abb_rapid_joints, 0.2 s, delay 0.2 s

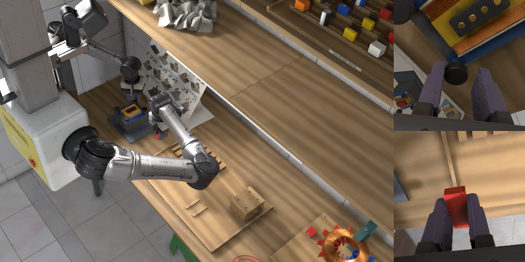R joints 60 30 -76 117 66 -100 84, 419 -81 153, 0 0 -100, -6 -100 0, 20. L joints 76 43 -97 105 75 -76 -74, 491 198 110, 1 0 -100, -66 75 -1, 34. Torso joints 387. Base. Camera -343 -1048 1544, 47 47 -74, 73 -68 3
T_ROB_R: MoveAbsJ [60.0,30.1,-75.5,116.6,66.1,-99.5,84.4], vmax, fine, tool0;
T_ROB_R: g_MoveTo 20.1;
T_ROB_L: MoveAbsJ [75.5,43.3,-97.5,104.9,74.7,-75.8,-74.2], vmax, fine, tool0;
T_ROB_L: g_MoveTo 33.8;
Set_torso [387.4];
Set_base [0.0,0.0,0.0];

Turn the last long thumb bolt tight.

T_ROB_R: MoveAbsJ [60.2,30.1,-75.5,116.4,66.1,-99.5,84.3], vmax, fine, tool0;
T_ROB_R: g_MoveTo 1.1;
T_ROB_L: MoveAbsJ [75.4,40.2,-96.8,102.6,75.2,-76.9,-73.8], vmax, fine, tool0;
T_ROB_L: g_MoveTo 32.0;
Set_base [-0.4,0.3,0.1];
